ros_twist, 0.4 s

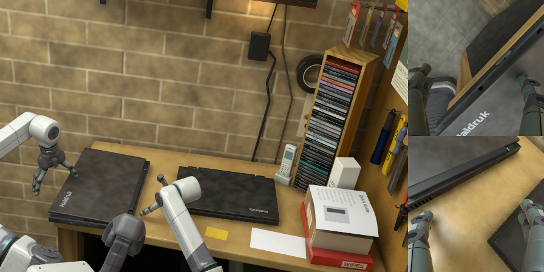R 632 356 48, 14 71 -69, 96 9 28, 126, tips 0 -75 146, 12 74 147, -12 74 147. L 379 632 56, 14 5 -99, 99 -9 14, 126, tips 0 73 146, 12 -74 147, -12 -74 147. Camera -223 -662 1073, 62 61 -49, 74 -66 12

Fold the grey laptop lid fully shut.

right_twist: {linear: {x: 0.000, y: 0.008, z: -0.005}, angular: {x: 0.00, y: 0.00, z: 0.00}}
right_gripper: {position: 0.126}
right_thumb: {thumb_x: 0.000, thumb_y: 0.000, thumb_z: 0.000}
right_index: {index_x: 0.000, index_y: 0.000, index_z: 0.000}
right_middle: {middle_x: 0.000, middle_y: 0.000, middle_z: 0.000}
left_twist: {linear: {x: -0.005, y: 0.002, z: -0.044}, angular: {x: -0.01, y: 0.01, z: 0.01}}
left_gripper: {position: 0.126}
left_thumb: {thumb_x: 0.000, thumb_y: 0.003, thumb_z: 0.000}
left_index: {index_x: 0.000, index_y: 0.000, index_z: 0.000}
left_middle: {middle_x: 0.000, middle_y: 0.000, middle_z: 0.000}
